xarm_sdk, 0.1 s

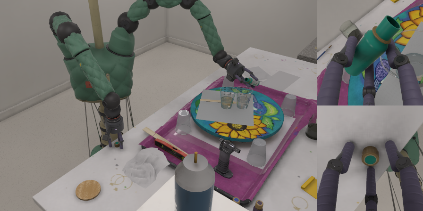R 565 104 874, 0 0 -100, 19 -98 0, 50. L 398 789 1062, 85 48 -24, 49 -87 -3, 43. Camera 1641 244 1804, -83 5 -56, 8 100 -3
right.set_servo_cartesian([564.9, 103.6, 874.3, 179.9, 0.1, 11.2])
right.set_gripper_position(418)
left.set_servo_cartesian([397.8, 788.7, 1061.6, -173.6, -76.1, 22.8])
left.set_gripper_position(362)

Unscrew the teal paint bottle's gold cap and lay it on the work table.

right.set_servo_cartesian([564.9, 103.5, 874.4, 179.9, 0.1, 11.2])
left.set_servo_cartesian([397.9, 788.7, 1061.8, -173.5, -76.1, 22.8])
left.set_gripper_position(313)
